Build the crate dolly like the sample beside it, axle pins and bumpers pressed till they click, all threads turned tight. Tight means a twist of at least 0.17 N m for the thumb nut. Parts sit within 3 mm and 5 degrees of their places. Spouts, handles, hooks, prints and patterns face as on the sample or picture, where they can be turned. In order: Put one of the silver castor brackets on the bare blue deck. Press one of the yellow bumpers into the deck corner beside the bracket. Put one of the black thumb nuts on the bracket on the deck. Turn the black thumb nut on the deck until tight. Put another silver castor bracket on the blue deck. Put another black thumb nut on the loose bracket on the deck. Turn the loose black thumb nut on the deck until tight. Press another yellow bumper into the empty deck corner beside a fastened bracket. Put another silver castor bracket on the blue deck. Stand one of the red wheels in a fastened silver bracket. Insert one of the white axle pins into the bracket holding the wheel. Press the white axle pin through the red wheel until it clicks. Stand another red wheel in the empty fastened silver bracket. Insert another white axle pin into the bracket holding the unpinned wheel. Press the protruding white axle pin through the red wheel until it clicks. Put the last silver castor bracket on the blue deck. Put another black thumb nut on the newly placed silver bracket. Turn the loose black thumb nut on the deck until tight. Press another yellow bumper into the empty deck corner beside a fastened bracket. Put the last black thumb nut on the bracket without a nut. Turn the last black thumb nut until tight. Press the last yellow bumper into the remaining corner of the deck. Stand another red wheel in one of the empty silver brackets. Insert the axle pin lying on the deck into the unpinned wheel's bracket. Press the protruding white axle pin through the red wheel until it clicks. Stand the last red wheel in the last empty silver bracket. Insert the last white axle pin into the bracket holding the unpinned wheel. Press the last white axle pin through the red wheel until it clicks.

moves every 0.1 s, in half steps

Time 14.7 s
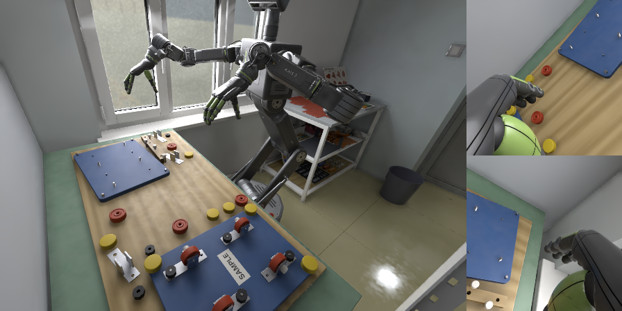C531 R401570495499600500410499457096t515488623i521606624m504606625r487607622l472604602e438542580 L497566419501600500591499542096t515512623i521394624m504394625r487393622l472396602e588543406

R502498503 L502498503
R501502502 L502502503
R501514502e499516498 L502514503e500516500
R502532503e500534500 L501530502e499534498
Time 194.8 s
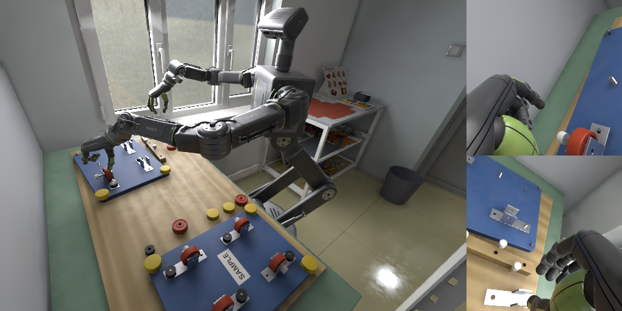C531 R415596505500600500412499453027t515526625i521567625m504568625r487568622l472570609e478566579 L388614406479598493598521504045t515494625i515412625m506457574r490460566l478461559e494567380

L504498502507466489500
L504500502507466489500
L504504502507468489500
L504506502506468491500
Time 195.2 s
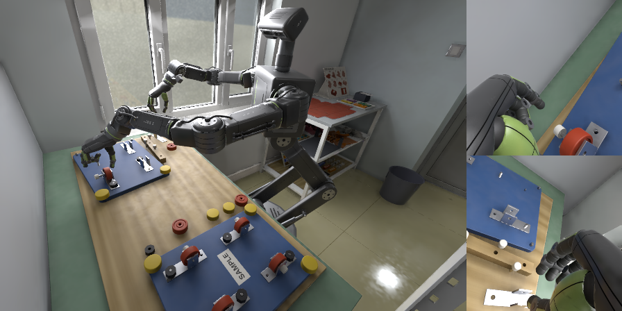C531 R415596505500600500412500453027t515526625i521567625m504568625r487568622l472570609e478566579 L389615407489599495595512530045t515494625i515412625m506457574r490460566l478461559e490566385

L503506501506468491500
L503506501507468489500
L504506502507472489500
L506506501506476491500
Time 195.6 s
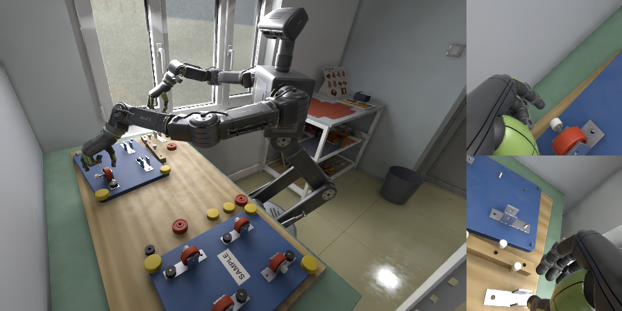C531 R415596505500600500412500453027t515526625i521567625m504568625r487568622l472570609e478566579 L390617407498600498586503551045t515494625i515412625m506457574r490460566l478461559e486566393

L504504500504480495500
L504502500502486496500
hold
hold
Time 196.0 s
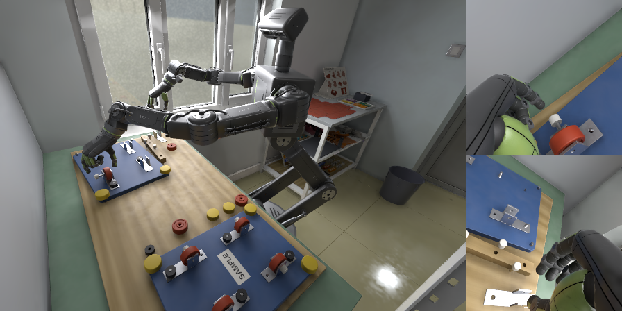C531 R415596505500600500412500453027t515526625i521567625m504568625r487568622l472570609e478566579 L390618407500600500581500558045t515494625i515412625m506457574r490460566l478461559e484565397

L502496499500500500500
hold
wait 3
R503498498 L503500498
L502500496
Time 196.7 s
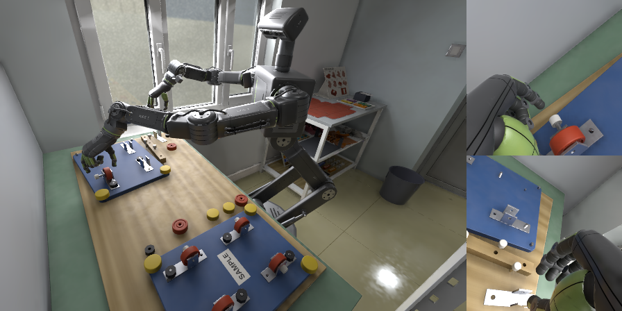C531 R415596505500600500412500453027t515526625i521567625m504568625r487568622l472570609e478566579 L390617407500600500581500558045t515494625i515412625m506457574r490460566l478461559e484565397

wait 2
L502498499
hold
L504502500t500501500
L504510500
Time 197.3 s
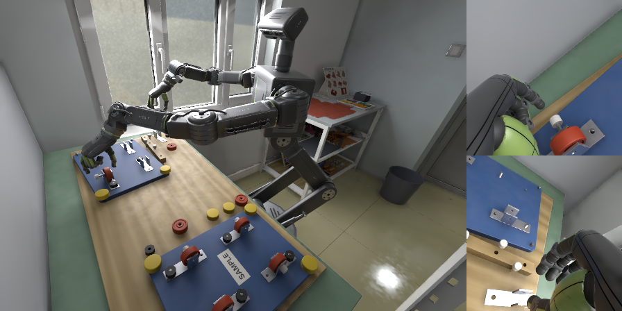C531 R415597505500600500412500453027t515526625i521567625m504568625r487568622l472570609e478566579 L390618407500600500581500558045t515494625i515412625m506457574r490460566l478461559e484566397

L503520498
L503528498498498501500
L503528501
L503522501500500500500
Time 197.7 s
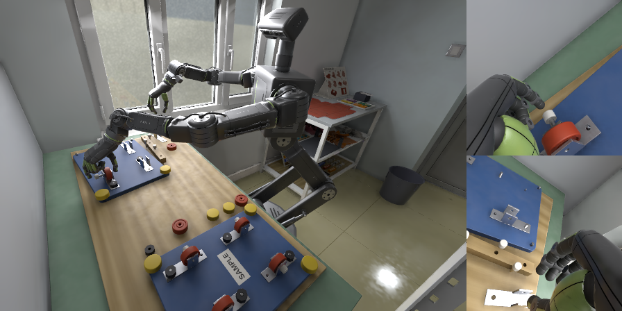C531 R415597505500600500412500453027t515526625i521567625m504568625r487568622l472570609e478566579 L390624407500600499581501559046t515495625i515412625m506457574r490460566l478461559e484568398

L503512498
L503504498
hold
Lt500497500i500503500
hold
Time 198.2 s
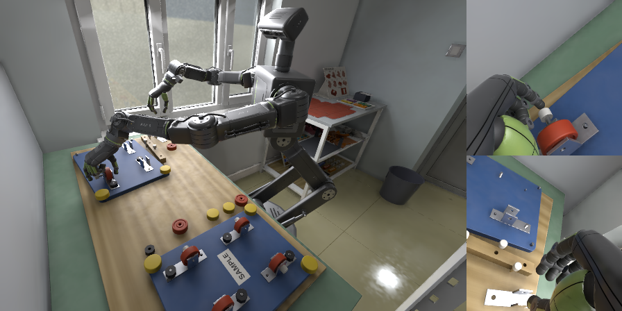C531 R415597505500600500412500453027t515526625i521567625m504568625r487568622l472570609e478566579 L390626407500600499581500558046t515495625i515412625m506457574r490460566l478461559e484569398

hold
Lt500495500i500508500r500500499
Lt500499500i500503500r501500500
Lt500498500r501500500
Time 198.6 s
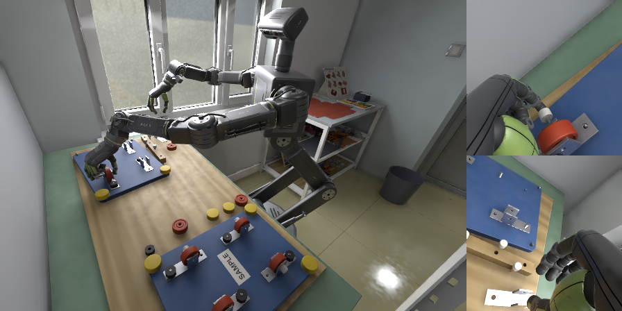C531 R415597505500600500412500453027t515526625i521567625m504568625r487568622l472570609e478566579 L390626407500600499581500558038t515490625i515418625m506457574r490460566l478461559e484569398

Lt500494500i500507500m500500499r500500499
Lt501479498i502522497m500500497r499500497l501499498
Lt502471495i503529494
L503498501500502500500t503463491i505535490m500500497r500500497l501500497
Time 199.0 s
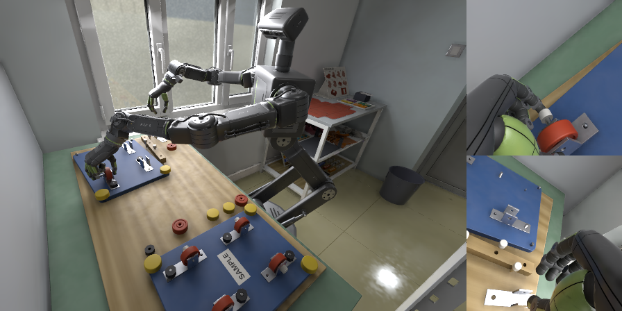C531 R415597505500600500412500453027t515526625i521567625m504568625r487568622l472570609e478566579 L390626407500600500581500559032t515488625i515425625m506456571r490460564l479460558e484569398

L504498502t502463490i504531490m500500497r500500497l501500498
L503496501t502475495i501513496m500500497l500500498
R501498497 L504496502500504500500t501477495i500511497m500500497r500500497l500500498
L504494502t502472493i502518494m500500497l500500498
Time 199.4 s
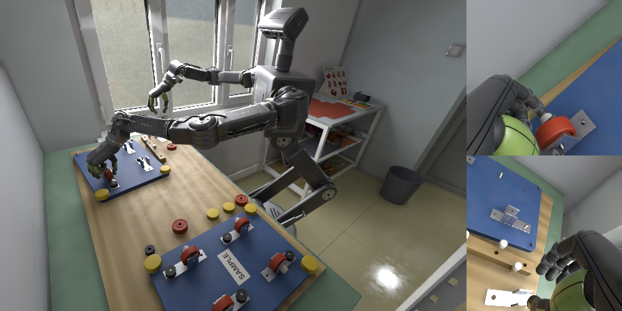C531 R415597505500600500412500453027t515526625i521567625m504568625r487568622l472570609e478566579 L391626407501600499582500557025t516483624i516431624m506456568r490460560l479460555e485570398

L505496504499506503500t502470492i503522493m500500497r500499497l500499498e500496493
L504496502499504503500t503464488i504530488m500500497r500499497l500499498e501494494
Lt502463488i504532487l500499498
Lt503456483i506541482m500499498r500499498l500499498
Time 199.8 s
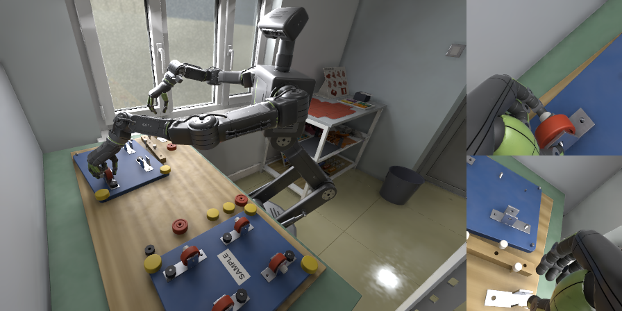C531 R415596505500600500412500453027t515526625i521567625m504568625r487568622l472570609e478566579 L391626408500600499583500556023t517481624i517430625m506456564r490459557l478459552e485569396

L502494503500502500500t503455482
Li503541481r499498499
L501496502500500500500
hold
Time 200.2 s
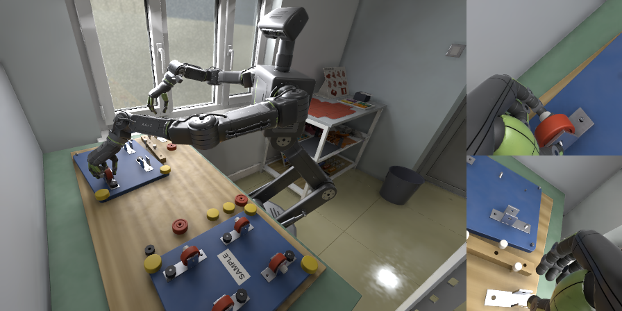C531 R415597505500600500412500453027t515526625i521567625m504568625r487568622l472570609e478566579 L392626408500600499583500556023t516480624i515429625m506455563r490457556l478458551e485569396

L502496499500502500500t502465488i505535486
Lt501486497i502514497
Lt500501500i499499500
L501496502t500503500i499497500
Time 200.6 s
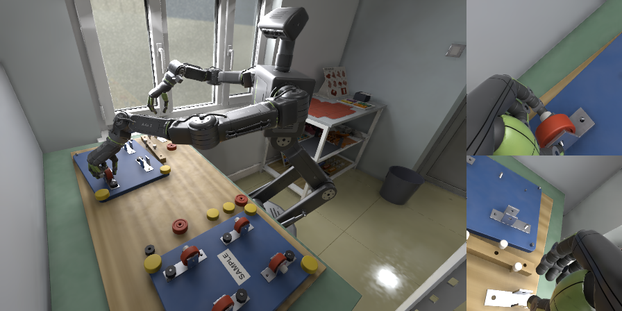C531 R415596505500600500412500453027t515526625i521567625m504568625r487568622l472570609e478566579 L392626408500600499583500555025t516482624i516428625m506455563r490457556l478458551e485569396

Lt500504500i500495500
Lt499508500i500490500m500501505r500500503l500500502
Lt499506500i500493500m500500506r500501504l500501504
Lt499503500i500497500m500500506r500502507l501502506
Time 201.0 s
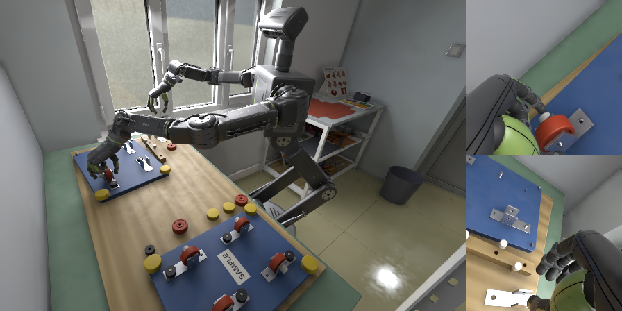C531 R415596505500600500412500453027t515526625i521567625m504568625r487568622l472570609e478566579 L391626408500600499583500555036t516489624i515419625m506456567r490458558l478459553e485569396

Lt500499500m500500506l501501503
Lm500501505r500499503l500500502
Lt500499500r500500502l500500502
Lm500500502r500501503
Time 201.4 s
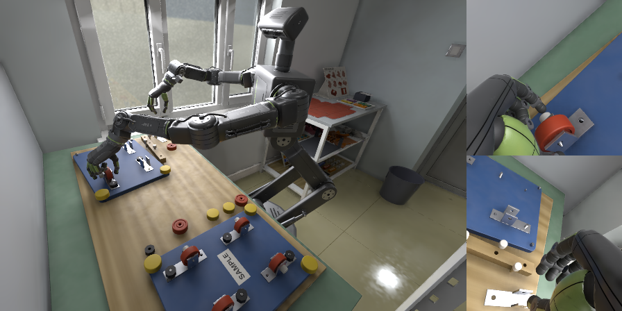C531 R415596505500600500412500453027t515526625i521567625m504568625r487568622l472570609e478566579 L391626408501600499583500555035t516488624i515419625m506457573r490458564l478460557e485569396

hold
Ll501500501
L503488501
L504476500
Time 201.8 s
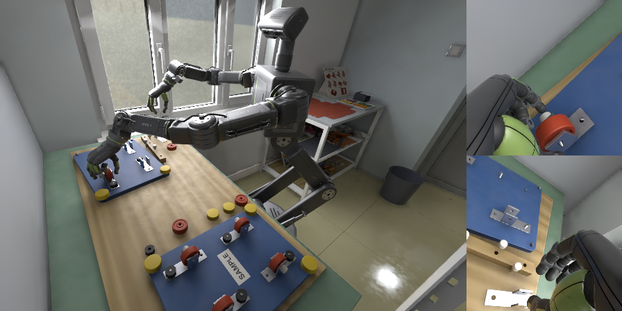C531 R415596505500600500412500453027t515526625i521567625m504568625r487568622l472570609e478566579 L391626408501600499583500555035t516488624i515419625m506456574r490460566l478460559e485569396

L509466495503504501500l500501501
L514464489504506500500t500503500i500496500
L526468482507510500500
L540474473510516501500
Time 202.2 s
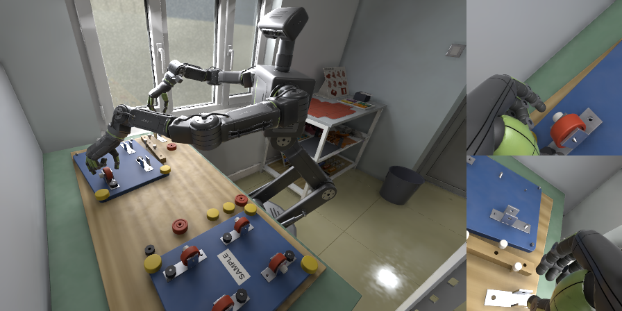C531 R415597505500600499412500453027t515526625i521567625m504568625r487568622l472570609e478566579 L394619406500600502586499551039t515490624i515416625m506456574r490460566l478461560e488566389

L552486463514522501500
L562496455518528498500
L569504451520530497500
L570506450521532499500e574508426
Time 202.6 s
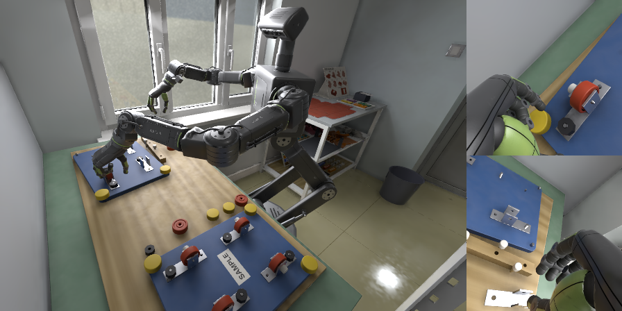C531 R415596505500600500412500453027t515526625i521567625m504568625r487568622l472570609e478566579 L407617398503599514594493533040t515491624i515415625m506456574r490460566l478461560e501568371

L573508451521532499500e577506434
L573508451521532499500e574506445
L571508452521532499500
L569508451522532498500
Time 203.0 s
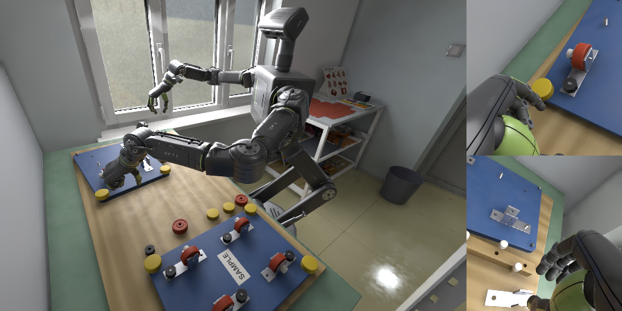C531 R415596505500600500412499453027t515526625i521567625m504568625r487568622l472570609e478566579 L423619387508596527599489509040t515491624i515415625m506456574r490460566l478461560e518569358

L569510451522532498500
L571508452521532499500
L571508452519532500500
L570508453521534499500
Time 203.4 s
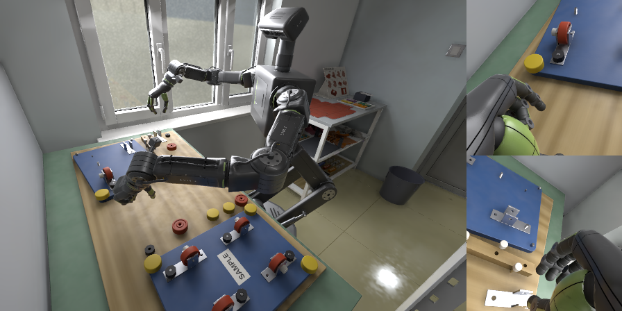C531 R415596505500600500412500453027t515526625i521567625m504568625r487568622l472570609e478566579 L438622377516591539598489484040t515491624i515415625m506456574r490460566l478461560e529571353

L571508454521534499500
L569508455521532499500
L569508455521532499500
L569508455519532500500
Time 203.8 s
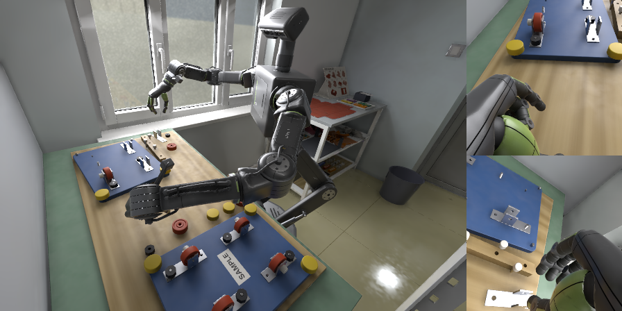C531 R415596505500600500412500453027t515526625i521567625m504568625r487568622l472570609e478566579 L453623367527583548591494459040t515491624i515415625m506456574r490460566l478461560e532574353

L562508460516530500500
L553504468516526500500
L540502478513520499500
L529502482506514499500
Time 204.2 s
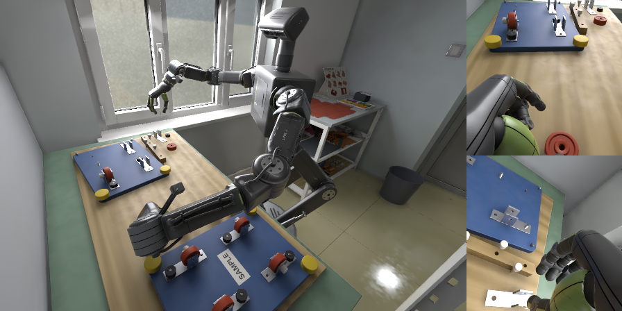C531 R415596504500600500412500453027t515526625i521567625m504568625r487568622l472570609e478566579 L465625359536577552582500443040t515491624i515415625m506456574r490460566l478461560e529576354

L516500492502508499500
hold
L504498502
L501498502500500500500
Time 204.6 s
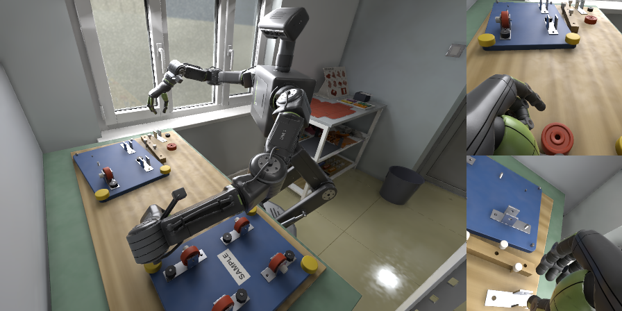C531 R415596505500600500412500453027t515526625i521567625m504568625r487568622l472570609e478566579 L467625358538577551580500440040t515491624i515415625m506456574r490460566l478461560e528576355

L501498502
hold
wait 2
L502496503
hold
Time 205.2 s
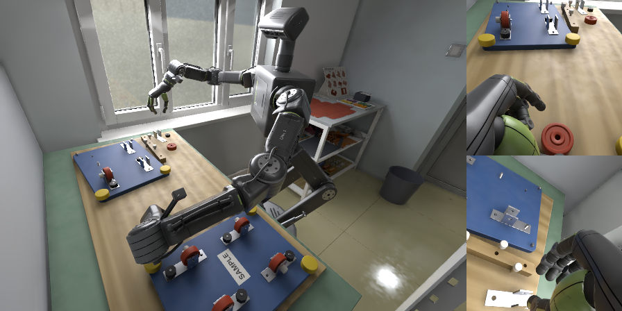C531 R415596505500600500412500453027t515526625i521567625m504568625r487568622l472570609e478566579 L467625358538577552580501440040t515491624i515415625m506456574r490460566l478461560e528576355

L500498504
hold
hold
hold
L505504504
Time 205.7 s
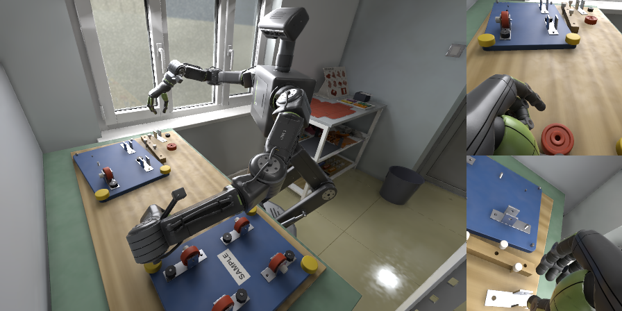C531 R415596505500600500412500453027t515526625i521567625m504568625r487568622l472570609e478566579 L467626358538577552580501440040t515491624i515415625m506456574r490460566l478461560e528576355

L507512507
L508520509
L509524511501502497500
L509526511
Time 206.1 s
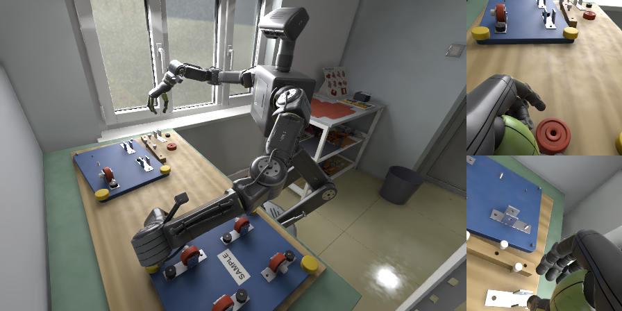C531 R415596505500600500412500453027t515526625i521567625m504568625r487568622l472570609e478566579 L468631360540576552579500439040t515491624i515415625m506456574r490460566l478461560e528578355

L507526512500500500500
L506518510e506502499
L506510506
L502504503
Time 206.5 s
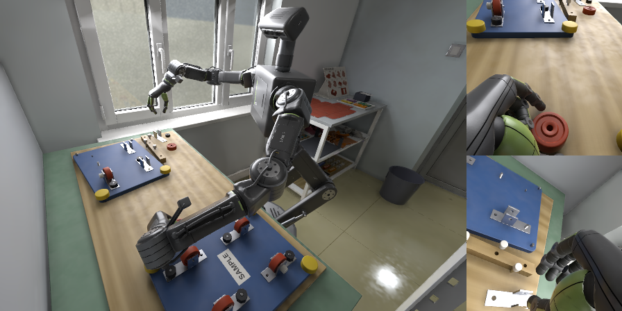C531 R415596505500600500412500453027t515526625i521567625m504568625r487568622l472570609e478566579 L469635361539576552579500439040t515491624i515415625m506456574r490460566l478461560e529579355

hold
hold
Lt500494500i500505500
L504496502
Li500505500
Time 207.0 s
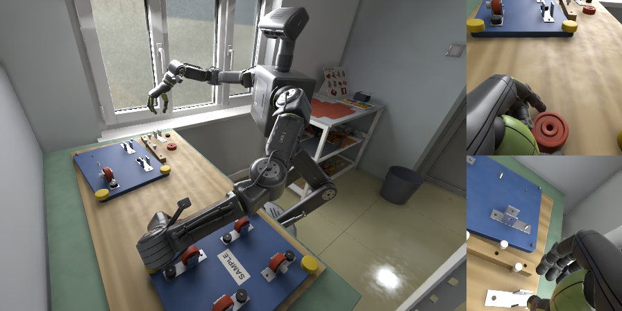C531 R415596505500600500412500453027t515526625i521567625m504568625r487568622l472570609e478566579 L469635361539576552579500439034t515487624i515419625m506456574r490460566l478461560e529579355

Lt500496500i500505500
Li500505500
Lt500497500i500505500
Lt500499500i500502500
Lt500492499i500508499m500500498r500500498l501499498
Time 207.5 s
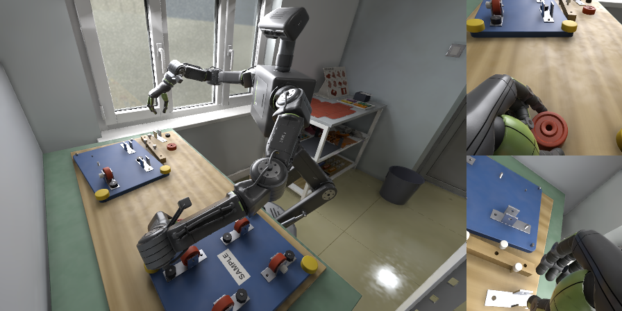C531 R415596505500600500412500453027t515526625i521567625m504568625r487568622l472570609e478566579 L470635361539576552579500439029t515484624i515424625m506456574r490460566l478461560e530579355

Lt501485498i501514498m500500497r500500497
Lt501483497i502516497m500500497l501499497
Lt501481497i502518497m500500497r500500497
Lm500500497r500500497l501500498
Lm500500497r500500497l500500498
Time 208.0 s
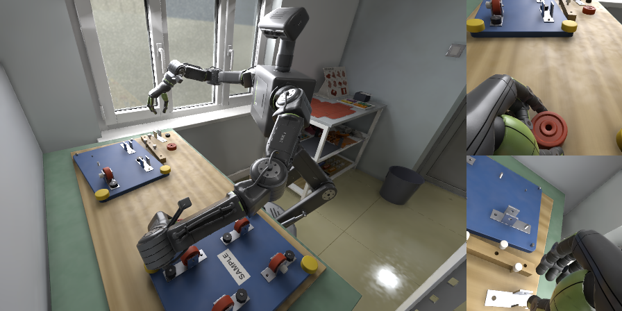C531 R415596505500600500412500453027t515526625i521567625m504568625r487568622l472570609e478566579 L470635361539576552579500439027t515482624i515425626m506456570r490460562l479460556e530579355

Li502518496m500500497r500500497l500500498
hold
L501496502m500500497r500499497l500499498
L501486502
L499472503m500500497r500499498l500499498
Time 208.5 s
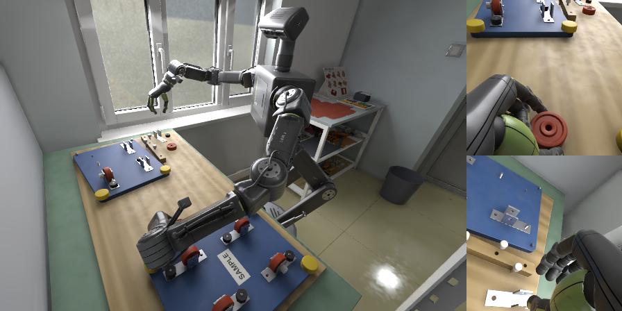C531 R415596505500600500412500453027t515526625i521567625m504568625r487568622l472570609e478566579 L470635361539576552579500439027t515482625i515425625m506456566r490460558l478459553e530579355

L498458508497500502500
L495448515494500506500
L488438526490500511500m500499499r500499499l500499499
L479434539485502514500
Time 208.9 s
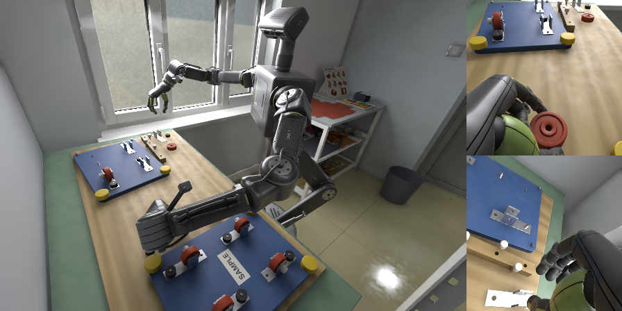C531 R415596504500600500412500453027t515526625i521567625m504568625r487568622l472570609e478566579 L468624364536580548579501439027t515482625i515425625m506456563r490459557l478458552e535574352

L471444553478502518500
L465454561474502523500r500499499
L464468567473502526500
L462482568472502527500e502488496
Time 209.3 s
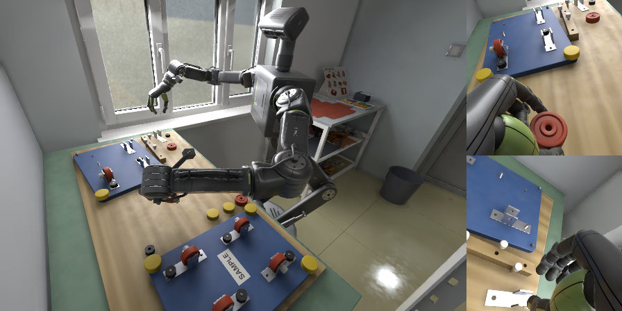C531 R415596505500600500412500453027t515526625i521567625m504568625r487568622l472570609e478566579 L460615376523592532578502437027t515482625i515425625m506455563r490458556l478458551e540570349

L463492570471502525500e494490499
L463492570471502525500
L463494570472504527500
L463496570472504527500
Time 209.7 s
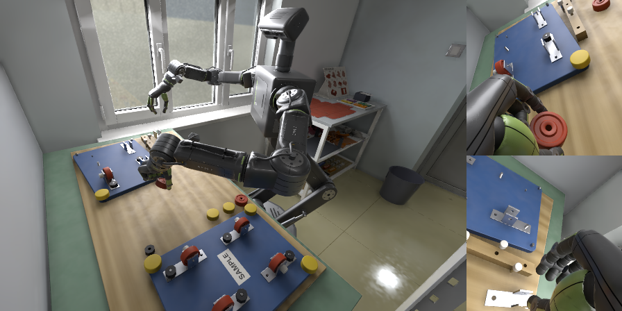C531 R415596505500600500412500453027t515526625i521567625m504568625r487568622l472570609e478566579 L450614389506599510576502435027t515482625i515425625m506455563r490457556l478458551e537569350

L463498570472502527500
L463498570472502527500
L462498568472504527500
L462498568472504527500
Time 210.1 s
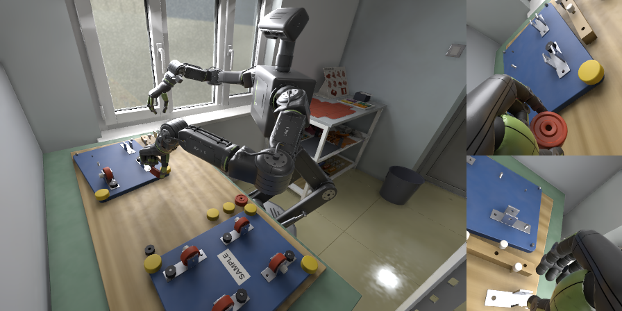C531 R415596505500600500412500453027t515526625i521567625m504568625r487568622l472570609e478566579 L442614402489599491574503433027t515482625i515425625m506455563r490457556l478458551e529571353

L462498568471502525500
L462498568471502525500
L462498568472502527500
L462500568470504528500e439520547
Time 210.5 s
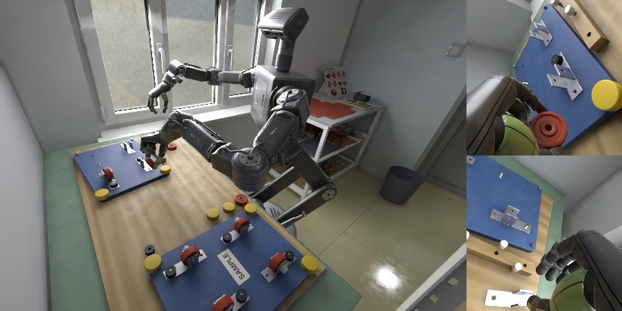C531 R415596505500600500412500453027t515526625i521567625m504568625r487568622l472570609e478566579 L432614418468590469572502431027t515482625i515425625m506455563r490457556l478458551e517577361

L464500567470504528500
L463498562472502527500
L467498558474502523500
L472498550479502520500
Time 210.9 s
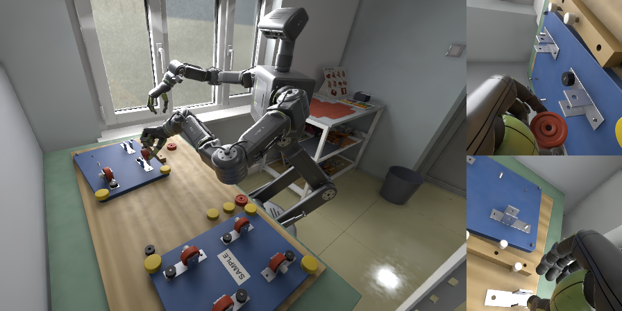C531 R415596505500600500412500453027t515526625i521567625m504568625r487568622l472570609e478566579 L423614431452574453570500429027t515482625i515425625m506455563r490457556l478458551e504581373

L480498536483502515500
L487498524487502510500
L494498513
L500498504499500503500
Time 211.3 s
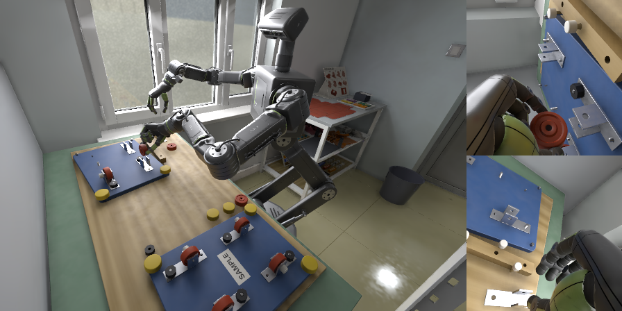C531 R415596505500600500412500453027t515526625i521567625m504568625r487568622l472570609e478566579 L419614437446565447569499428027t515482625i515425625m506455563r490457556l478458551e500583379

hold
hold
hold
hold
L501498497
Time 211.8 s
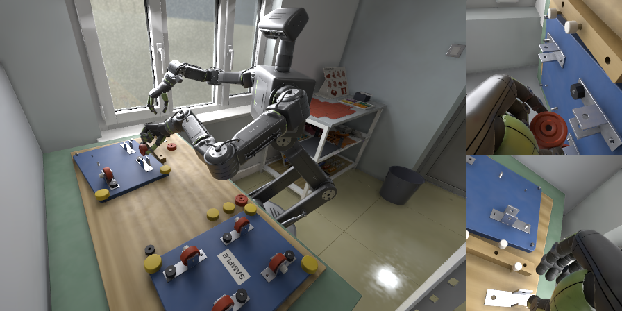C531 R415597505500600500412500453027t515526625i521567625m504568625r487568622l472570609e478566579 L419614437445565447569500428027t515482625i515425625m506455563r490457556l478458551e500584379

L502498496
hold
hold
hold
L500504500498500501500
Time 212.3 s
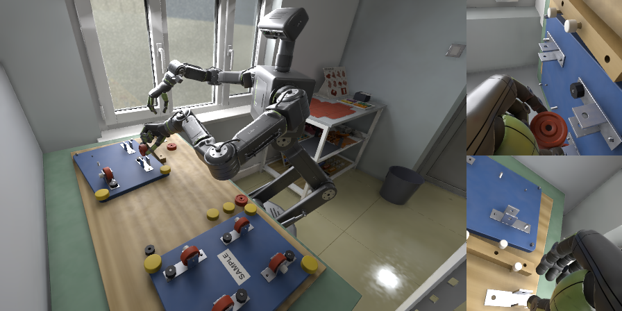C531 R415596505500600500412500453027t515526625i521567625m504568625r487568622l472570609e478566579 L419614437445565447570500428027t515482625i515425625m506455563r490457556l478458551e500583379

L500510500
L500512500t502482496
L500510500
L502510499
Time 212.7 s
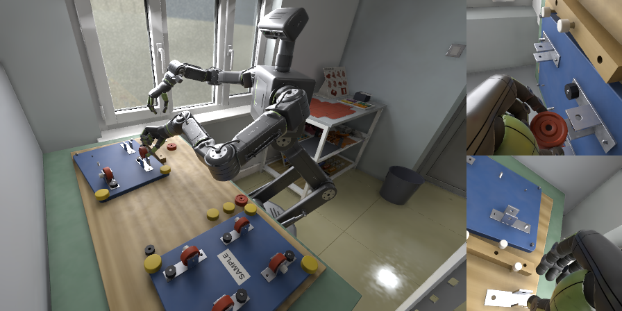C531 R415597505500600500412500453027t515526625i521567625m504568625r487568622l472570609e478566579 L419616437445564446570500428027t516482624i515425625m506455563r490457556l478458551e500585379

L502510499
L502512499
L502518499
L503524501
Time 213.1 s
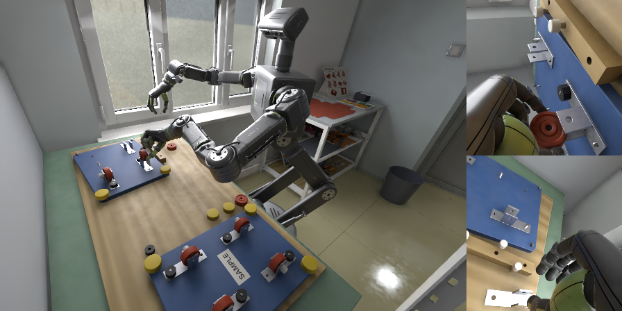C531 R415596505500600500412500453027t515526625i521567625m504568625r487568622l472570609e478566579 L419621436445564446570500428027t516482624i515425625m506455563r490457556l478458551e501587380

L503528501
L502526499
L502522499
L502512499
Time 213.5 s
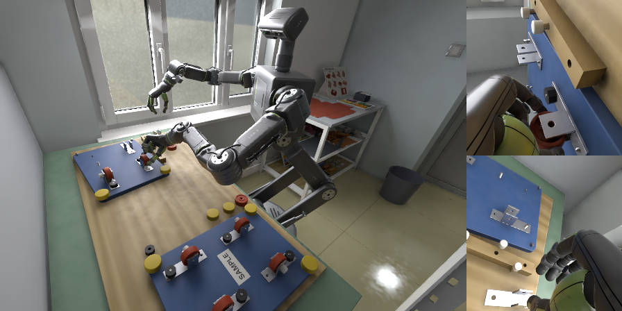C531 R415596505500600500412500453027t515526625i521567625m504568625r487568622l472570609e478566579 L419626437445564446570500428027t516482624i515425625m506455563r490457556l478458551e502589380

L502506499t501486498i501513498
L502502499t500495499i500504499
Lt500501500i500499500
Lt500503500i500497500
